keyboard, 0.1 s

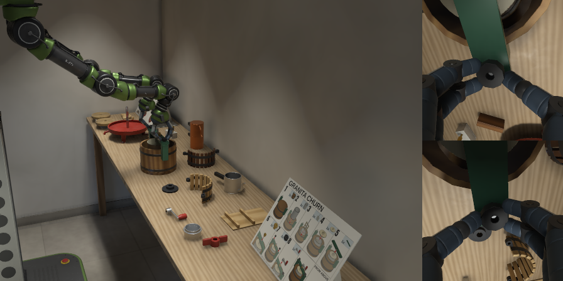R -225 742 2072, 14 99 6, 90 -15 41, 20, tips 0 -19 144, 12 18 146, -12 18 146. L -314 743 2273, 16 99 1, -98 16 -8, 20, tips 0 18 144, 12 -20 146, -12 -17 146. Base. Camera 1753, 1 34 94, 100 -2 0

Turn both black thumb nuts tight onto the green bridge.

R> a1 w1 e13 x15 L> w1 e13 x15
